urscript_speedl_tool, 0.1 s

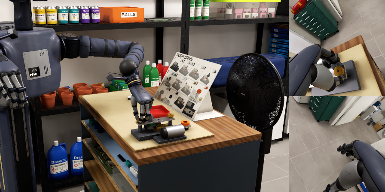R -373 285 911, 0 100 0, 82 0 -58, 96, tips 15 -12 123, 21 106 124, 4 106 125, -13 107 122, -28 104 102. L -18 495 1313, -1 100 0, -61 -1 79, 18, tips 14 -30 124, 24 -63 125, 6 -64 125, -10 -42 56, -22 -42 51. Base. Camera 590, 0 29 96, 100 0 0

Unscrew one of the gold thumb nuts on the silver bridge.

speedl(in_tool([0.000, 0.000, 0.000, 0.00, 0.00, 0.00]), a=5) # right
rq_move(0) # right
set_thumb([0.000, 0.000, 0.000]) # right
set_index([0.000, 0.000, 0.000]) # right
set_middle([0.000, 0.000, 0.000]) # right
set_ring([0.000, 0.000, 0.000]) # right
set_little([0.000, 0.000, 0.000]) # right
speedl(in_tool([-0.001, 0.003, -0.001, 0.01, 0.02, -1.63]), a=5) # left
rq_move(246) # left
set_thumb([0.000, 0.000, 0.000]) # left
set_index([0.000, 0.000, 0.000]) # left
set_middle([0.000, 0.000, 0.000]) # left
set_ring([0.000, 0.000, 0.000]) # left
set_little([0.000, 0.000, 0.000]) # left
set_base([0.000, 0.000, 0.00])
